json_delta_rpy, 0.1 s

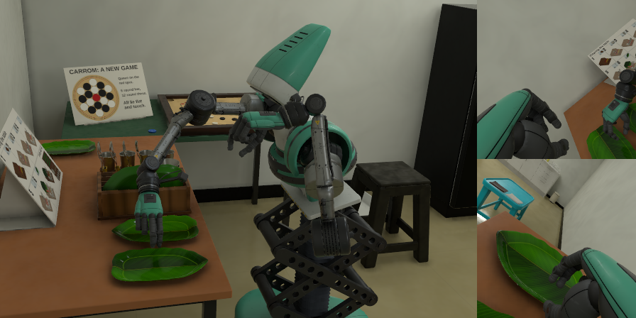R 568 227 46, 3 28 -96, 7 96 28, 26, tips 15 26 124, 24 67 125, 6 67 125, -10 40 66, -22 39 59. L 370 330 350, 47 -9 -88, -87 14 -48, 8, tips 15 -30 125, 15 -63 126, 7 -44 74, -10 -40 66, -21 -39 59. Base. Camera 702 1559 816, -25 -90 -36, -97 25 4

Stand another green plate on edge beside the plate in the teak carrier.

{"right": {"position": {"x": -1.4, "y": 0.1, "z": -1.7}}}
